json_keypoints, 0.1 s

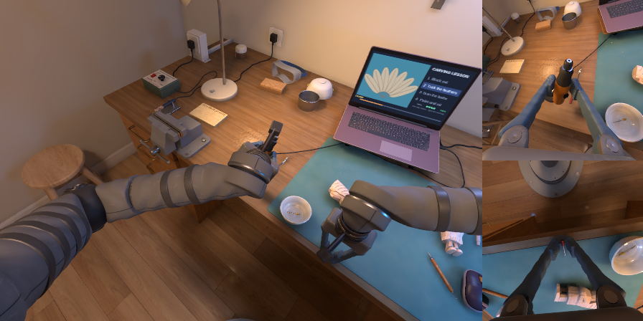R 341 -211 18, 0 0 -100, 59 81 0, 14. L 564 -25 154, 79 -16 -59, -45 -81 -37, 31. Camera 97 6 663, 64 5 -76, 8 -100 0
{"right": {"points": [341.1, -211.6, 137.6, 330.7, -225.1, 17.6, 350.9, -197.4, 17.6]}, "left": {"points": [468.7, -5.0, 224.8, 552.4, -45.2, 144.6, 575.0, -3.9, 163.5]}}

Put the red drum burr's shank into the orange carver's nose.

{"right": {"points": [336.3, -208.0, 138.6, 326.0, -221.5, 18.6, 346.0, -193.7, 18.6]}, "left": {"points": [468.6, -5.0, 225.1, 559.0, -32.9, 150.6, 568.1, -16.3, 158.2]}}
